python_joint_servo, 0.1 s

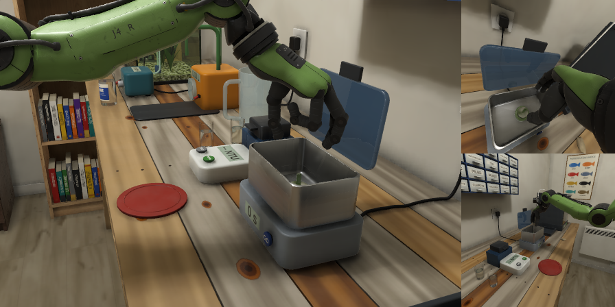R joints 42 21 66 -73 37, 686 -388 175, 13 8 -99, 72 -69 4, 60, tips 15 9 124, 23 85 125, 6 84 125, -10 40 66. Torso joints 827. Camera 385 -901 387, 32 87 -38, 94 -34 1
arm.servo_j([0.730, 0.366, 1.159, -1.271, 0.654])
arm.gripper.move(0.060)
arm.move_thumb(0.015, 0.009, 0.124)
arm.move_index(0.023, 0.085, 0.125)
arm.move_middle(0.006, 0.084, 0.125)
arm.move_ring(-0.010, 0.040, 0.066)
torso.move(0.827)

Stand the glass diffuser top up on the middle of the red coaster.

arm.servo_j([0.732, 0.363, 1.142, -1.259, 0.661])
arm.gripper.move(0.061)
